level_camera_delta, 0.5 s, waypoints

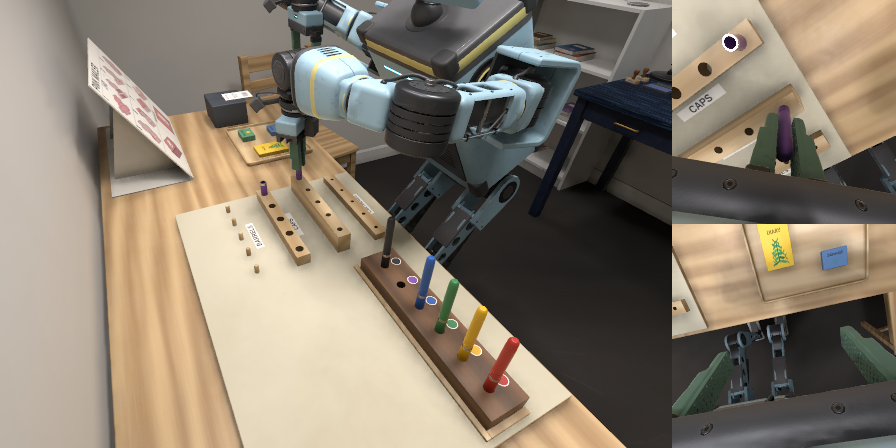R -72 290 1035, 0 100 0, -47 0 88, 110. L -77 436 761, 0 100 1, 33 -1 94, 13. Base. Camera 534, 1 63 78, 100 -2 0

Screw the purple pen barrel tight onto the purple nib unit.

R500500500 L500500500500525500487 B500500500
